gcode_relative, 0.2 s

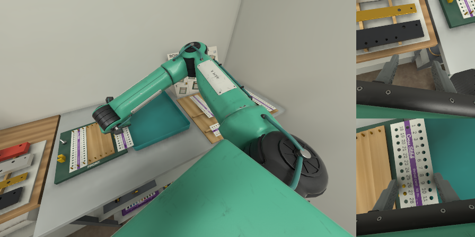R 592 -64 883, 55 -10 -83, -18 -98 -1, 67. L 467 434 932, 50 -35 -79, -57 -82 0, 60. Base. Head -39 46. Camera 116 -49 1346, 53 -44 -72, -63 -77 0

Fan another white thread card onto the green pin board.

T1 G91 G1 X20.6 Y53.7 Z-0.3 A0.0 B0.0 C0.0 S58.1
